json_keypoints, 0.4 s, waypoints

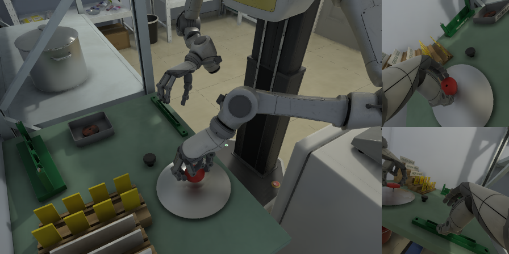R 414 -16 930, 48 34 -81, 87 -7 49, 62, tips 12 12 134, 25 90 136, 6 89 135, -11 90 131. L 548 253 910, 0 0 -100, -95 30 0, 50, tips 13 -16 134, 26 -82 136, 7 -83 135, -11 -46 60. Base. Camera 841 613 1476, -46 -59 -66, -78 62 0
{"right": {"points": [356.0, -56.2, 1027.1, 378.2, -13.0, 910.0, 449.3, -18.6, 949.9], "thumb": [12.2, 11.7, 134.0], "index": [24.6, 89.9, 135.6], "middle": [6.4, 89.4, 135.3], "ring": [-11.2, 90.3, 131.3]}, "left": {"points": [547.5, 252.9, 1029.9, 514.4, 263.7, 909.9, 581.2, 242.7, 910.0], "thumb": [12.9, -16.0, 134.0], "index": [26.1, -81.9, 135.7], "middle": [7.0, -82.6, 135.1], "ring": [-10.7, -46.4, 59.9]}, "base": [0.0, 0.0, 0.000]}

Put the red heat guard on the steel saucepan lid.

{"right": {"points": [356.1, -56.4, 1027.1, 378.3, -13.1, 910.0, 449.4, -18.7, 949.9], "thumb": [12.6, 12.0, 134.0], "ring": [-11.3, 90.1, 131.3]}, "left": {"points": [548.9, 252.0, 1028.7, 522.8, 260.7, 908.6, 575.7, 244.1, 908.7], "thumb": [13.7, -25.6, 133.1], "index": [25.6, -77.5, 135.2], "middle": [6.8, -78.1, 134.0], "ring": [-10.7, -46.2, 60.2]}, "base": [-0.1, -0.1, 0.000]}
